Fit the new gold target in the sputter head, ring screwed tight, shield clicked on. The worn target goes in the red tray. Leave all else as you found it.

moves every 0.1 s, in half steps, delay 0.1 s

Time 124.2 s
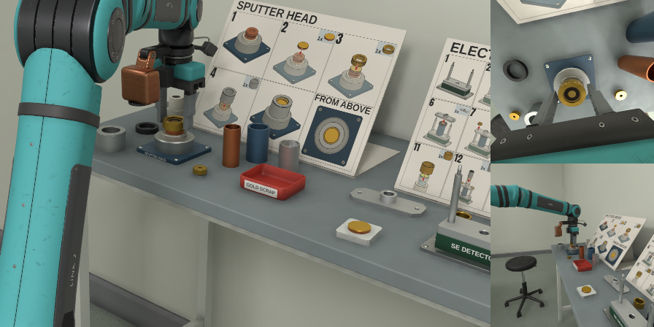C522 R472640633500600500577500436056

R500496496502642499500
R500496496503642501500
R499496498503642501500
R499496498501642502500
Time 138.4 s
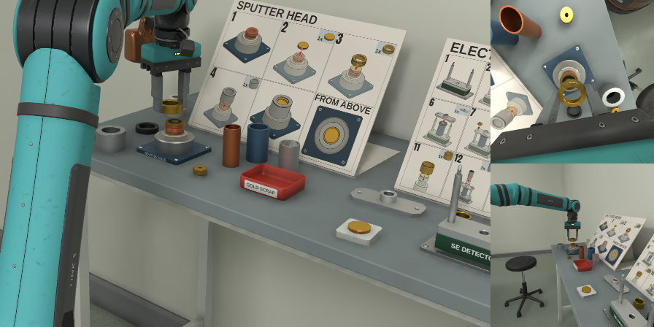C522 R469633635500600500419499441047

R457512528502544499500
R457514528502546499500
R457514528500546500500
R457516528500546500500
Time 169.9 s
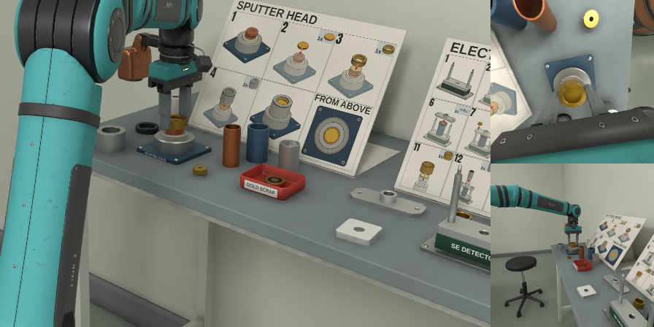C522 R472640633500600500443500418047

hold
hold
R501500497500544500500
R501500497500590500500
R501500497500624500500
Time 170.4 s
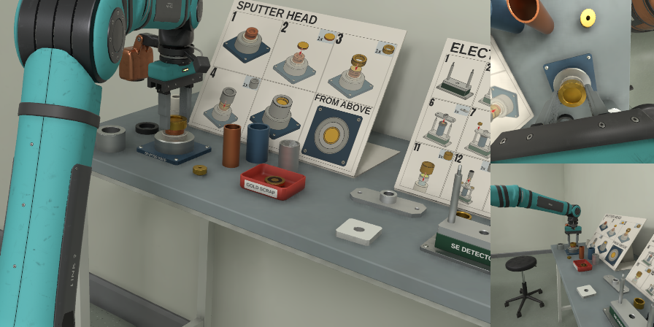C522 R472640633500600500434500425047

R501500497500636500500
R499500498500638500500
R499500498500640500500
R498500496500640500500
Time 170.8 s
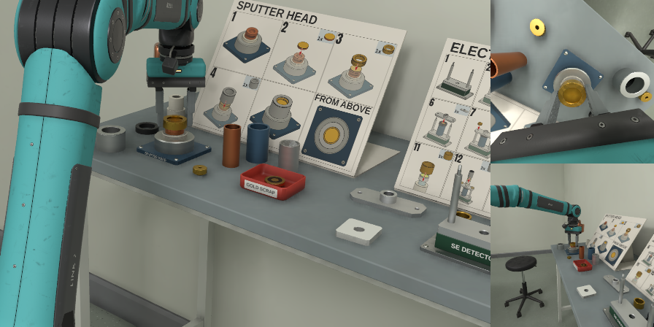C522 R472640633500600500400500493047

R498500496500640500500
R500500496500640500500
R500500496500640500500
R498500496500640500500
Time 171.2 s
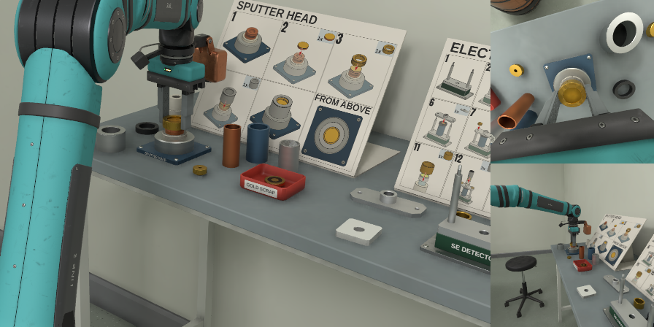C522 R473640633500600500426500568047

R498500496500640500500
R499500498500640500500
R499500498500640500500
R499500498500640500500
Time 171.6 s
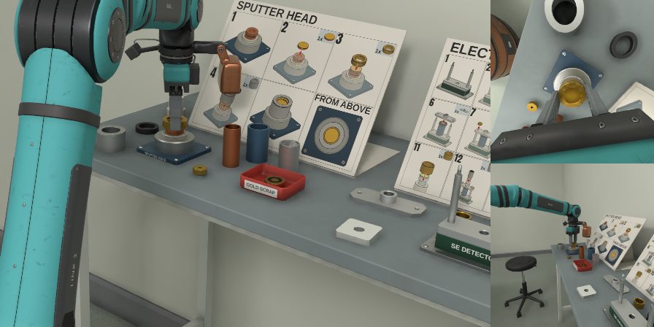C522 R473640633500600500499500600047

R499500498500640500500
R499500498500640500500
R499500498500640500500
R499500498500640500500
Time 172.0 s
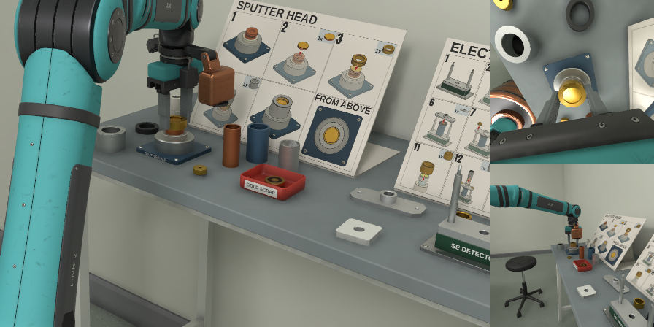C522 R473640633500600500572500570047

R499500498500632500500
R499500498500594500500
R499500498500552500500
hold
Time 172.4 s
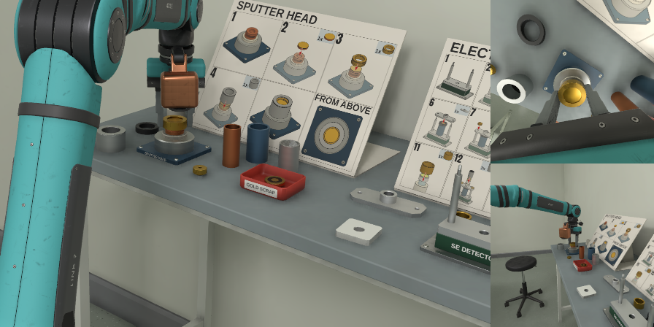C522 R473640633500600500600500509047

hold
hold
hold
R499500498500500500510
R499500498500500500509
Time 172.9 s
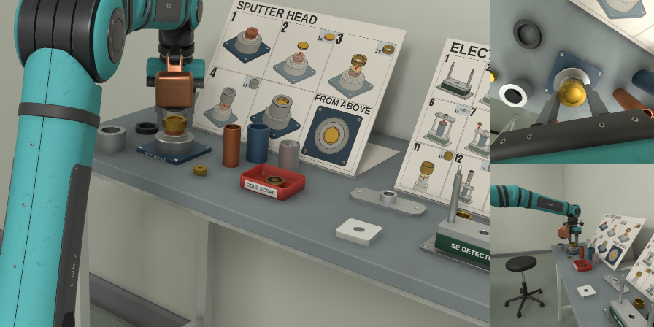C522 R473640633500600500600500504047

hold
hold
R500496496500476500500
R500496496500430500500
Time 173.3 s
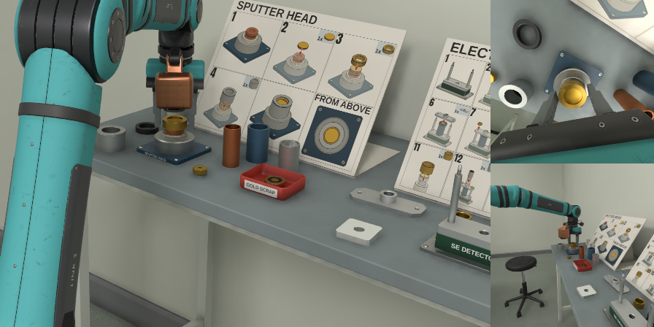C522 R472641633500600500600500504056

R501496497500390500500
R499496498500366500500
R499496498500360500500
R499498498500358500500
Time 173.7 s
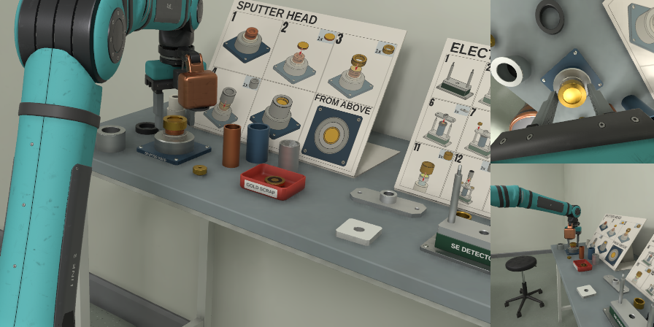C522 R473641633500600500585500553056

R501498497502358499500
R501496497502356499500
R500496496502356499500
R498496496500358500500
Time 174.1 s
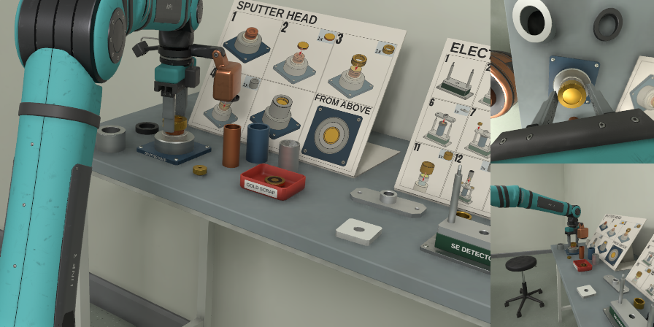C522 R473641633500600500517500598056

R499498498500358500500
R499498498500358500500
R501496497500356500500
R501496497500358500500
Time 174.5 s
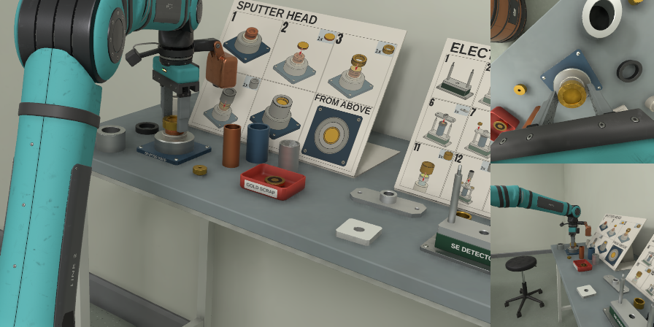C522 R472641633500600500438500579056

R501496497501358502500
R499496498501358502500
R499496498501356502500
R498496496500356500500
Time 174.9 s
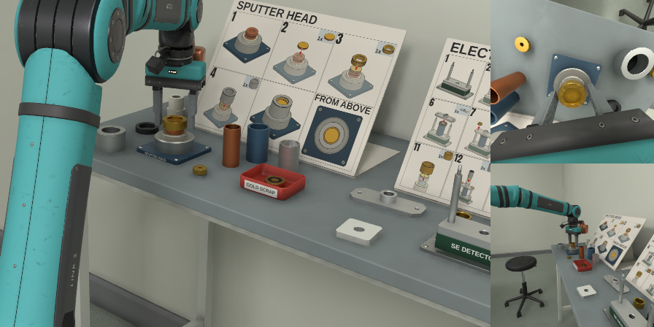C522 R473641633500600500400500507056

R501498497500358500500
R501498497500358500500
R501498497501358502500
R499496498501358502500
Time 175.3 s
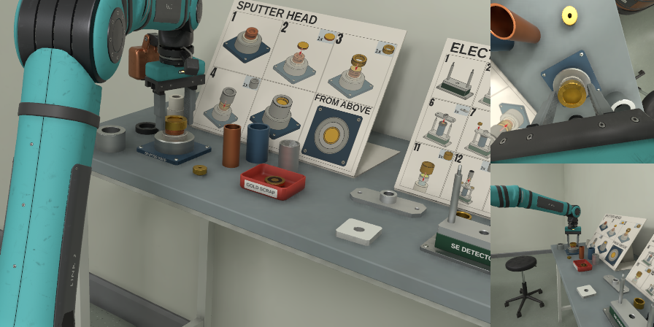C522 R472641633500600500428500430056

R498496496500358500500
R499496498500358500500
R501496497500356500500
R501496497500356500500
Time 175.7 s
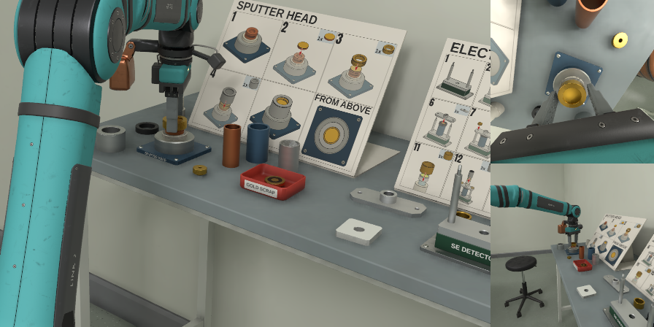C522 R472641633500600500503500400056

R501498497500356500500
R498498496500358500500
R499498498500384500500
R499496498500428500500
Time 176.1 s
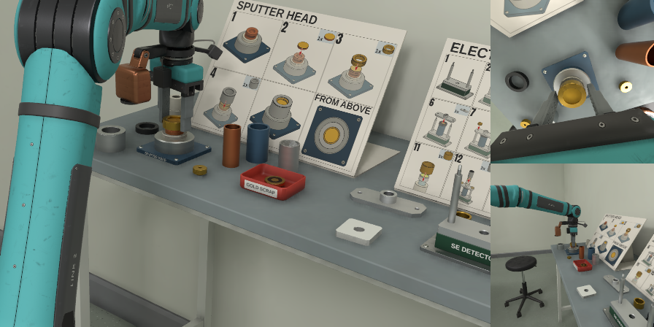C522 R473641633500600500577500436056

R499496498499468498500
hold
R501496497500498500460
R501496497500500500460
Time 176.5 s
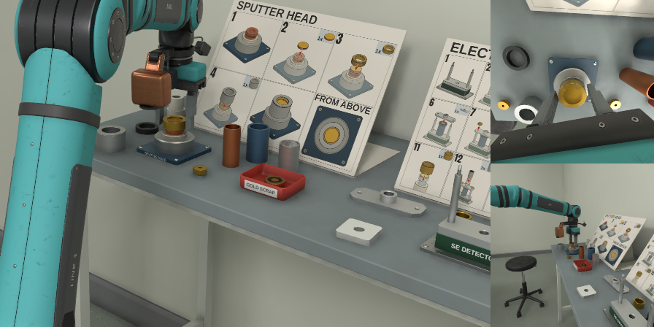C522 R472641633500600500593500464056

R501496497500500500460
R499496498500502500490
R499496498500526500490
R499496498500570500490
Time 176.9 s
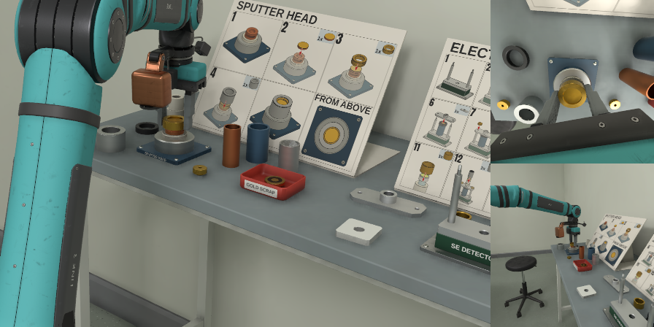C522 R472641633500600500593500464047

R499496498500610500500
R499496498500634500500
R499496498500640500500
R501496497500642500500
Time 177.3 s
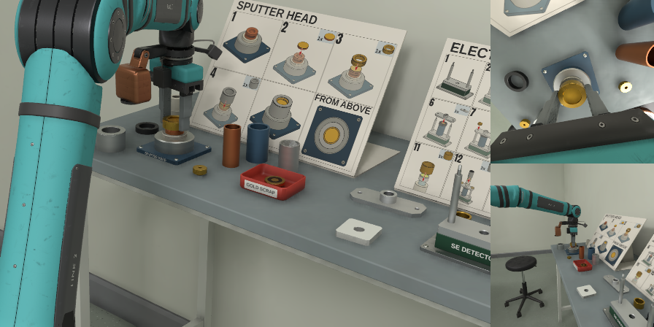C522 R472641633500600500563500422047

R501496497500642500500
R501496497500642500500
R499496498500644500500
R499496498500644500500
